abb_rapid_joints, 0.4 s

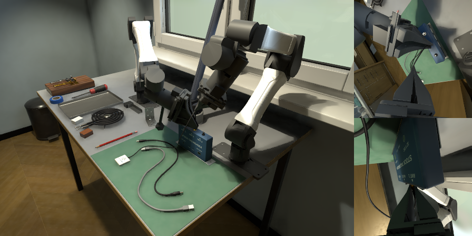R joints 65 17 112 -5 40 -27, 154 174 106, -47 81 -35, -87 -50 0, 8. L joints 1 -44 119 81 69 47, 181 209 199, 37 -35 -86, -57 64 -51, 0. Camera 623 645 513, -56 -67 -49, -77 64 -1
T_ROB_R: MoveAbsJ [64.7,16.8,112.0,-5.2,39.8,-26.9], vmax, fine, tool0;
T_ROB_R: g_MoveTo 7.7;
T_ROB_L: MoveAbsJ [0.6,-43.6,119.0,80.9,69.4,47.3], vmax, fine, tool0;
T_ROB_L: g_MoveTo 0.0;

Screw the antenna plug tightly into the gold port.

T_ROB_R: MoveAbsJ [75.5,7.8,126.9,-23.5,79.5,-3.6], vmax, fine, tool0;
T_ROB_R: g_MoveTo 5.5;
